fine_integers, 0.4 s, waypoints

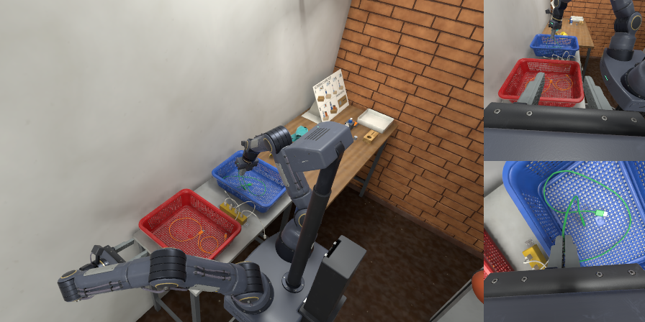R 523 -332 965, 26 1 -97, -39 -92 -11, 2. L 402 383 1174, 4 -97 -26, -100 -3 -3, 60. Base. Camera -246 674 2157, 46 -60 -66, -76 -65 6
52283,-33160,96461,-29904,6255,-3908,169,40194,38312,117360,14137,-14028,11196,6015,0,0,0

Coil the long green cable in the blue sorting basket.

57456,-32423,92079,-29056,8817,-3732,0,40225,38343,117342,14131,-14023,11195,6015,-9,2,-1
